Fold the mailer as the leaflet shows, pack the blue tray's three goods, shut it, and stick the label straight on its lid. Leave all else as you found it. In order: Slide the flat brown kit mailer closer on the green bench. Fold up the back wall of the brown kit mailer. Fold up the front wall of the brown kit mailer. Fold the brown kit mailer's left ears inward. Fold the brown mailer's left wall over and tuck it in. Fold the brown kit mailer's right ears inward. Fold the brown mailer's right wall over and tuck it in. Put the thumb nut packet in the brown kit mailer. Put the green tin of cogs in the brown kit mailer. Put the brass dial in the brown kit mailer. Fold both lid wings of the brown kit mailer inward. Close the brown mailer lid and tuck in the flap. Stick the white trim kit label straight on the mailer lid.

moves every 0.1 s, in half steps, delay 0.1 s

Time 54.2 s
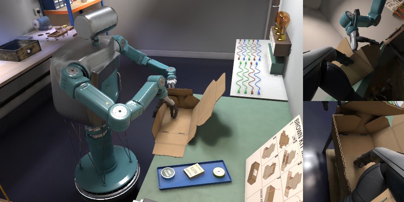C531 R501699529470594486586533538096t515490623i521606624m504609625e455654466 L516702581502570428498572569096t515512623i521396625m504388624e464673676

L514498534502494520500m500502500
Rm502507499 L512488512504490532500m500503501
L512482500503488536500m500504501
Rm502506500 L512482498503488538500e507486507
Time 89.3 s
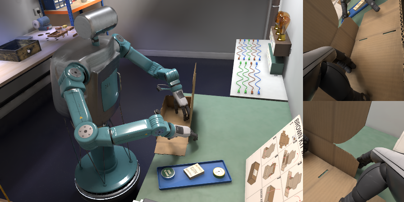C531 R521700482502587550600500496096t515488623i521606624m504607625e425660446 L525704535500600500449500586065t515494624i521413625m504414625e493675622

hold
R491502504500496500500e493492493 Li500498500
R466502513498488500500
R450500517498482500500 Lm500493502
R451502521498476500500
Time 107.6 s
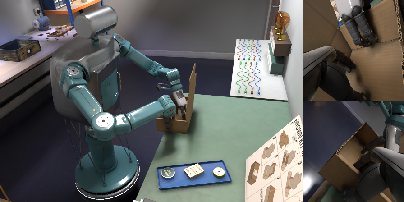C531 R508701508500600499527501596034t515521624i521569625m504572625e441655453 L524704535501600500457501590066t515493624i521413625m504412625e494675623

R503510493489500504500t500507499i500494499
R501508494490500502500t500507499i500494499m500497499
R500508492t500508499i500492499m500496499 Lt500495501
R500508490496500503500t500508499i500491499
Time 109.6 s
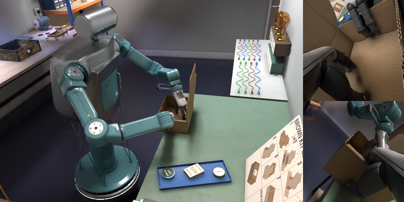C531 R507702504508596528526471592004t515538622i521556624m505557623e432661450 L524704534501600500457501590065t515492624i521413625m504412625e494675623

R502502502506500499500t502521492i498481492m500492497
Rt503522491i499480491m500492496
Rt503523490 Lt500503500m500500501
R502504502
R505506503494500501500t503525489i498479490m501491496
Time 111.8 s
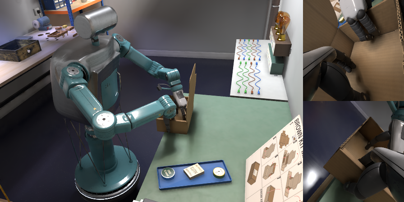C531 R507703505498600493527507596006t516533623i522554624m504555622e442653453 L525704534500600499457501590065t516493624i521413625m504413625e494675622

R502494498t500498500i499502500m500502500
R502482498t500495500i500507500m500507501 Lt499507499
R504458497504498499500t500491501i500513501m500513502
R505436495508498499500i499515501m500512503
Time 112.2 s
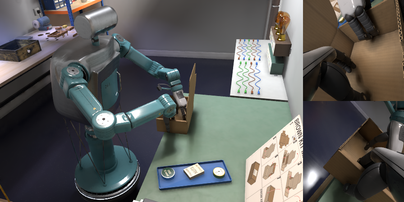C531 R507698504499600494527506596019t516528623i522563624m504563623e442651452 L525704534501600499457501590066t515494624i521413625m504413625e494675622

R507428495508500499500t499495501i499508501m500507502
R506430491508500499500 Lm500499501
R500450476506500499500
R495472460
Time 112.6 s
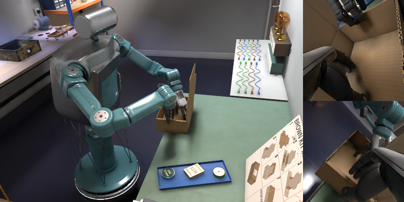C531 R508684502500600500526500596032t515523624i521571625m504570625e441647450 L525704534501600499457501590066t515494624i521413625m504413625e493675623

R494494471
R500508490 Lt499506500
R502518502
R502522502m500501500 Lt499505500m500499501
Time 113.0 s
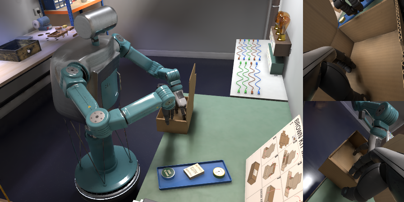C531 R507684498500600500526500596032t515523624i521571625m504570625e439646448 L525704534501600499457501590068t515495624i521413625m504413625e493675623

R502522500 Lt499504500
R502528498 Lt499503500
R502528498e498502498
Ri501502501 Lt499502500
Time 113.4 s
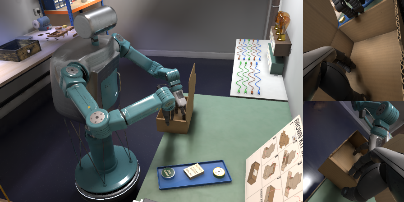C531 R507685499501600502526498596031t515523624i521568624m504570625e439647448 L524704534501600499457501590069t515496624i521413625m504412625e493675623

Ri501503502m500501501
hold
Ri500504502 Lt499501500
Rm500502501
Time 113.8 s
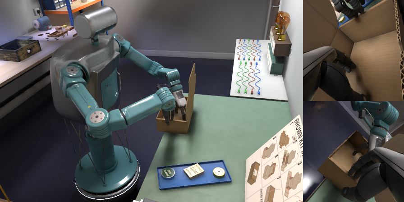C531 R507685499501600502526498596030t515523624i521568625m504569625e439647448 L524704534501600499457501590068t515496624i521413625m504412625e493675623

Ri500505502 Lt499500500
Lm500501501
Ri500505501
Ri500505501 Lt500499500
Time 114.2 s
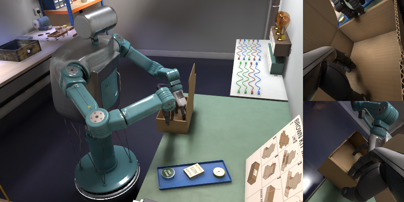C531 R507685499501600502527498596031t515523624i521569625m504570625e439647448 L524704534501600499457501590068t515496624i521413625m504412625e493675623

R499510496i500506501 L499512506
R499486496 L499492506
R508472486 L501482506507492497500
R517464470i500499500m500499500 L503482504510478486500t500499500m500503500
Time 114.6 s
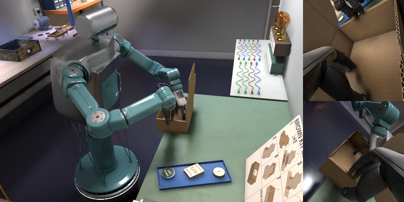C531 R508682497500600500526500596035t515523624i521574626m504572626e440645448 L525702535501600502455499589067t515495624i521413625m504412626e494674622

R521470459i500497499 L504490499511472482500m500501499
R523476457i500496499 L510496498509474484500m500500499
R519484470 L526498495506482489500
L543500490m500499500
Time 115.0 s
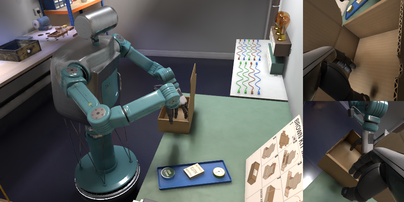C531 R512676489500600500526500596032t515523624i521571625m504571626e442642449 L528701535511599509440500580066t515494624i521413625m504413625e494674618

R502500498 L552500486
L554500486
L545502490
L529502493
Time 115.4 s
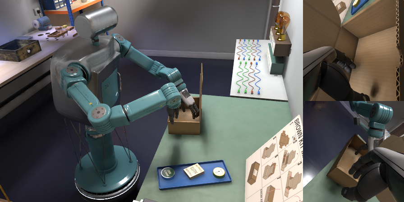C531 R512676489500600500526500596032t515523624i521570625m504571626e442641449 L538701532512599510439499579066t515494624i521413625m504413625e496670614

L515502495
L506500499
hold
L500502500
hold
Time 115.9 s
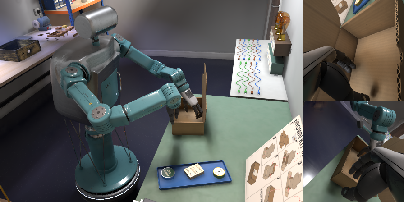C531 R512676489500600500526500596032t515523624i521570625m504571626e442642449 L540701532512599510439500579066t515494624i521413625m504413625e497669613

L500502500
hold
L498500500
R498500500
L498500500
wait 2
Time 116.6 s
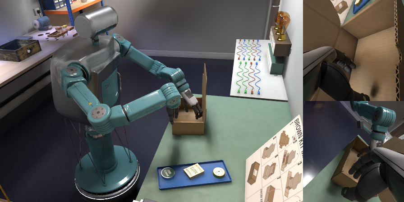C531 R512676489500600500526500596032t515523624i521570625m504571626e442642448 L540700532512599510439500579066t515494624i521413625m504413625e497669613

R487502464500516500500t500499500i500501500m500501500 L481496506
R472504426500530500500t500493500i500507500m500507500 L461484511
R464504407500538500500t500488500i500512500m500512500 L456452512
R464504407500538500500t500484500i500516500m500516500e423490459 L459422510e517478503
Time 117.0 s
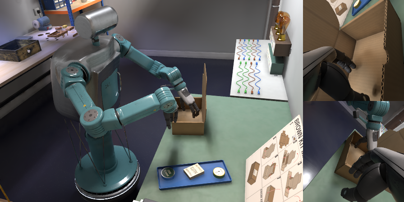C531 R508677479500600500540500592040t515519624i521575625m504575626e435642444 L535698533512599509439500580066t515494624i521413625m504413625e496671615

R467504409500538500500t500482500i500517500m500517500e424486465 L467402508e525462493
R465502409500538500500t500486500i500513500m500513500e430486472 L476400513502498502500
R465502409500538500500e433488478 L495426540500494502500
R467504409500538500500e434486482 L512460573497488505500
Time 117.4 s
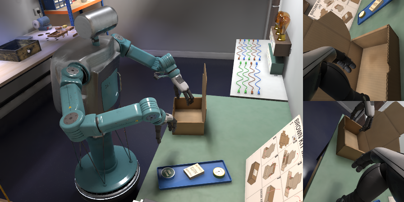C531 R499677457500600500567500575081t515499624i521595626m504595626e416639436 L529677538512599510438500578066t515494624i521413625m504413625e501663616

R467504411500538500500 L524482597495486505500
R465502409500538502500 L525492603495484505500
R464502407500536500500 L526496605495484505500
R467504409500538500500 L528496607495484505500
